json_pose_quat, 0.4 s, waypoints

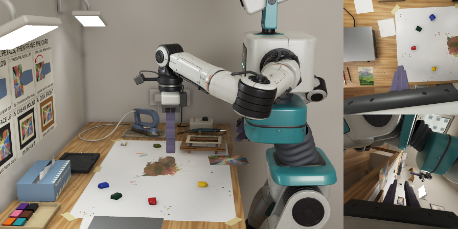R 141 -244 82, 29 96 -6, -7 8 99, 26. L 359 330 208, 0 0 -100, 12 -99 0, 0. Base. Camera 231 1567 617, 10 -97 -24, -100 -10 -1
{"right": {"position": [0.141, -0.244, 0.082], "rotation": [0.131, 0.072, 0.724, 0.674], "gripper": 0.026}, "left": {"position": [0.359, 0.330, 0.208], "rotation": [0.001, 0.998, 0.062, 0.000], "gripper": 0.000}, "base": [0.000, 0.000, 0.000]}

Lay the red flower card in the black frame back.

{"right": {"position": [0.123, -0.256, 0.020], "rotation": [0.086, 0.086, 0.702, 0.701]}, "left": {"position": [0.359, 0.330, 0.207], "rotation": [0.000, 0.998, 0.062, 0.000]}}
